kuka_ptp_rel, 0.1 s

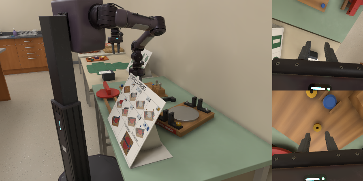R joints 80 17 -117 89 -61 -9 -41, 426 -59 893, -1 -1 -100, 38 -92 1, 37. L joints 117 44 -125 108 -70 14 -130, 464 220 1099, -1 0 -100, -98 19 1, 35. Torso joints 878. Base. Camera -552 -1057 1396, 65 67 -37, 71 -70 -2

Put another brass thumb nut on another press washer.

R: PTP_REL {A1 -0.07, A2 0.17, A3 -0.06, A4 0.24, A5 0.41, A6 -0.41, A7 -0.09}
